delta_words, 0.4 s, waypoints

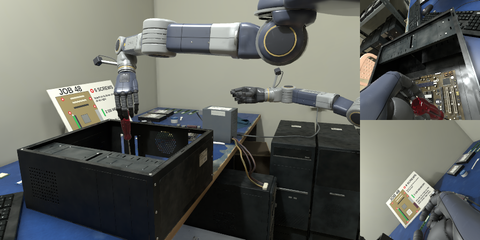R 232 185 1222, -85 5 -52, -52 -1 85, 8, tips 18 31 106, 18 63 108, 7 44 74, -10 40 66, -21 39 60. L -194 204 945, 2 99 12, -3 -12 99, 23, tips 15 -29 124, 20 -68 125, 4 -66 125, -13 -62 121, -28 -65 109. Base. Camera 411, 0 24 97, 100 2 0

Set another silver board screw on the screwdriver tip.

R right 0t500499500i500500500m500500500r500500500l500500500 L right 2 down 9 away 3 tipaway 0 close 15t505463483i499526490m501513494r500500500l500499500 B500500500
